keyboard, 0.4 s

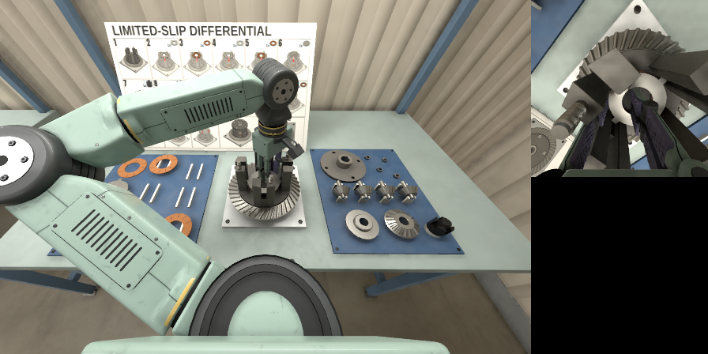R 16 385 339, 0 100 0, -71 0 -71, 35. Base. Head 0 50. Camera 458, 0 77 64, 100 0 0

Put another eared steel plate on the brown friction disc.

> f3 x6
